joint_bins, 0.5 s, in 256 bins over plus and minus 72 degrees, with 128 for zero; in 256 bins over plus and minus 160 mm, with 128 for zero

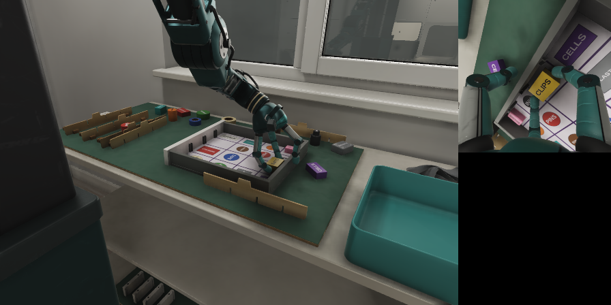R joints -15 33 36 -59 -92 -65, 512 -38 47, 0 -38 -93, 0 93 -38, 67, tips 0 -42 152, 37 21 153, -35 20 152. Torso joints 754. Base. Camera -161 -275 407, 77 46 -43, 52 -86 1

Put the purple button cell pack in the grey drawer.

130 119 161 128 119 107 114 128 128 128 127 128 128 128 128 128 128 128 128 128
